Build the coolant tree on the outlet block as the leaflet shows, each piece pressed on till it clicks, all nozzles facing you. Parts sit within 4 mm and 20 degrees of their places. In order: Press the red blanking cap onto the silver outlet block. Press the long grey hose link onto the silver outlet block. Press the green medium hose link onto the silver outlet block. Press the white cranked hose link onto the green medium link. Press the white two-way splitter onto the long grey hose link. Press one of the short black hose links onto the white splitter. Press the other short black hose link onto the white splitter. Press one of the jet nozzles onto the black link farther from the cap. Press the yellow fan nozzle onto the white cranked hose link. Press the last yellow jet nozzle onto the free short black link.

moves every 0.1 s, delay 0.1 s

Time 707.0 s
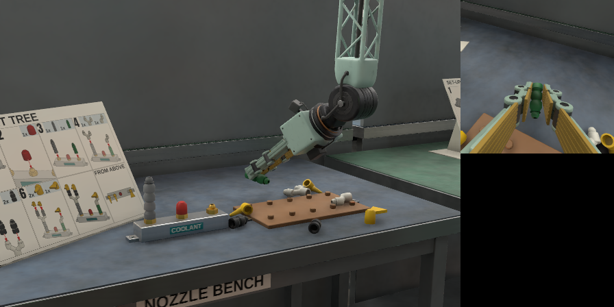C512 R517598653439558554571508570023e584432606

R492491483493523523500
R491491482493522523500
R491492482492522524500
R491493482492521524500
R492493483492521524500
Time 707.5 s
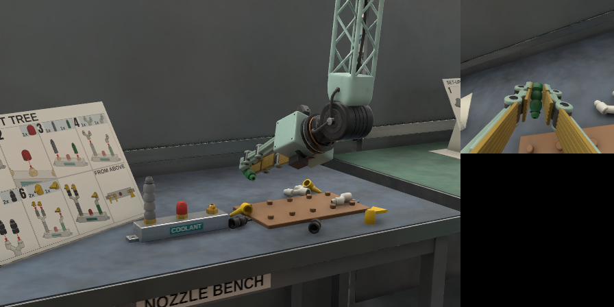C512 R513593645444543570581548535023e580440586

R492494483492520525500
R492495482492519525500
R491495482492519525500
R492495482492519525500
R492496483492519525500
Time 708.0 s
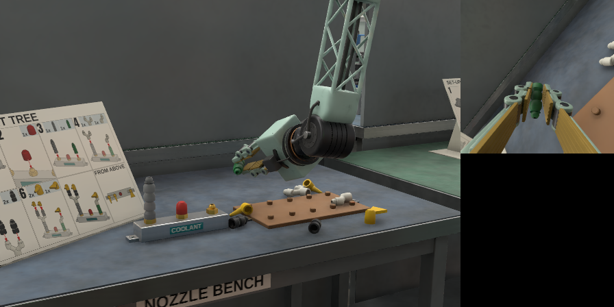C512 R509590636455533583557582498023e579448571

R492495484492518525500
R492496483492517524500
R491496483492517524500
R491496483492517525500
R492497483492518525500
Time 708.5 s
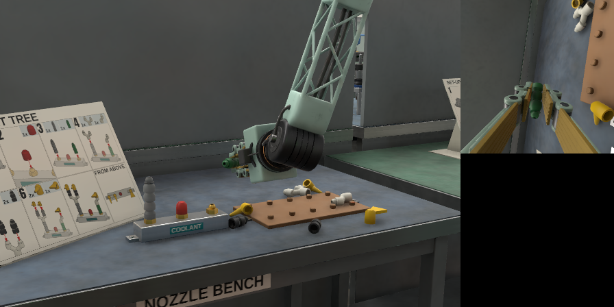C512 R504587627471530591510595472023e578455561

R492497483492517525500
R491497483492517525500
R491497483492518525500
R491498482492519524500
R491499481492519523500
